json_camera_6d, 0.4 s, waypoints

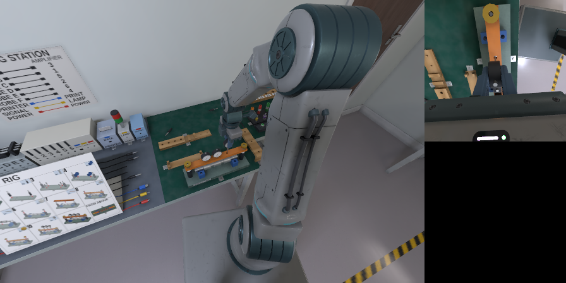R 71 6 735, 0 62 78, 37 73 -58, 18. Base. Head -9 52. Camera 774, 0 -62 -78
{"arm": {"position": [0.071, 0.006, 0.735], "rotation": [0.929, -0.287, 0.232, 0.369, 0.728, -0.578], "gripper": 0.018}, "base": [0.000, 0.000, 0.000], "head": [-0.149, 0.900]}

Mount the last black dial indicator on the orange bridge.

{"arm": {"position": [0.071, 0.012, 0.743], "rotation": [0.929, -0.287, 0.232, 0.369, 0.729, -0.577], "gripper": 0.000}, "base": [0.000, 0.000, 0.000], "head": [-0.146, 0.900]}
